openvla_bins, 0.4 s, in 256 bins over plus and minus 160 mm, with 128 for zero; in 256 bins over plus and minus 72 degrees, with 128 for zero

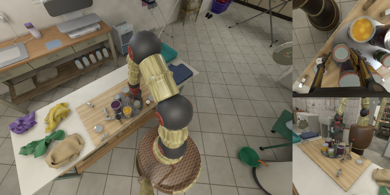R -85 45 1019, 0 52 85, -99 -12 7, 62. Camera 1003, 0 -52 -85

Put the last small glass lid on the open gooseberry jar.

128 132 135 128 128 128 100
